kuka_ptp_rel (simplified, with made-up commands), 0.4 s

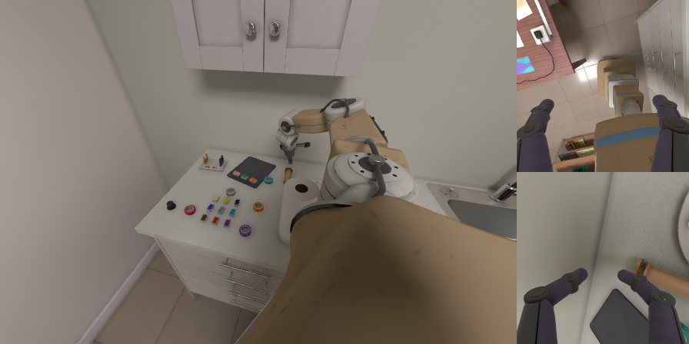R joints 90 84 -114 68 -50 -29 -40, 288 -824 115, 10 -66 -75, -34 68 -65, 39, tips 0 -28 146, 0 27 147. L joints 158 13 -116 94 -83 65 -111, 304 166 456, 0 0 -100, 0 -100 0, 126, tips 0 75 146, 0 -74 147. Torso joints 638. Base. Head -61 38. Camera 57 -79 609, 38 -68 -62, -87 -49 0

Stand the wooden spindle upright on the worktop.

R: PTP_REL {A1 -2.89, A2 0.52, A3 3.70, A4 2.23, A5 -2.63, A6 0.02, A7 28.01}
R: GRIP(39.6)
